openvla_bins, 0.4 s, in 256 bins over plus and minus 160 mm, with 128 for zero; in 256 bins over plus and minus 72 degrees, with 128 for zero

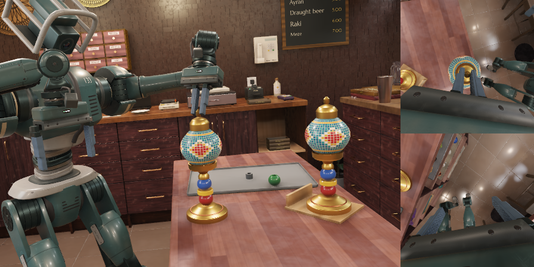R -300 55 832, 8 98 18, -64 19 -74, 110. L -5 -63 1010, -11 97 -23, -90 0 43, 14. Base. Camera 430, -8 -98 -18

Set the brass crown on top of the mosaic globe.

128 128 128 128 128 128 255 128 129 129 128 128 128 125 128 128 128
